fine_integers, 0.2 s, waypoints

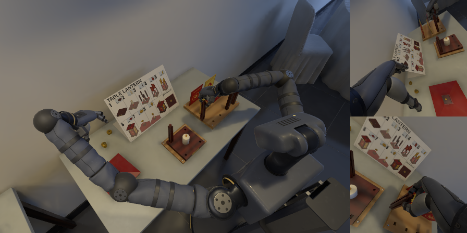R 510 -61 1012, 0 1 -100, 97 23 1, 7, tips 15 32 124, 15 63 125, 7 45 63, -10 43 56, -22 41 51. L 540 490 1146, 0 0 -100, -57 82 0, 96, tips 15 12 123, 21 -106 124, 4 -106 125, -13 -107 122, -28 -104 102. Base. Camera 8 435 1795, 52 -32 -79, -53 -85 0
50959,-6098,101197,-19476,-24640,-121,657,1526,3206,12357,1547,6266,12471,654,4460,6317,-989,4259,5609,-2164,4142,5121,54015,48990,114612,-9469,29943,-45,9600,1508,1202,12308,2107,-10567,12423,401,-10620,12530,-1251,-10690,12154,-2812,-10438,10222,0,0,0

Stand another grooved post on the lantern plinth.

51411,-940,101366,-19579,-24513,-51,0,1636,3787,12251,1581,5598,12286,650,4472,6325,-987,4206,5622,-2096,4056,5202,54042,49002,114560,-9496,29992,-9,9600,1508,1199,12309,2107,-10565,12424,400,-10619,12530,-1251,-10690,12154,-2812,-10438,10222,-7,0,-5
